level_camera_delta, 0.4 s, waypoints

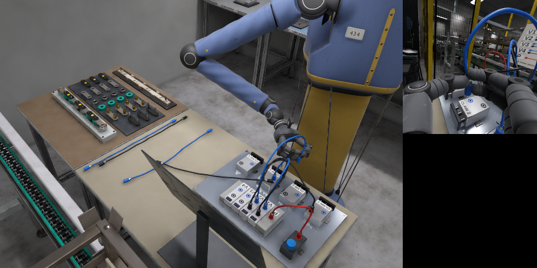R 406 915 944, 21 0 -98, -97 -10 -21, 0, tips 0 -13 158, 15 6 158, -15 13 159. Base. Camera 1087, 1 65 76, 100 -2 0

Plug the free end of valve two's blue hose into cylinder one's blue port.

R555534372508553496500t500518487i500488492m500482491 B500500500
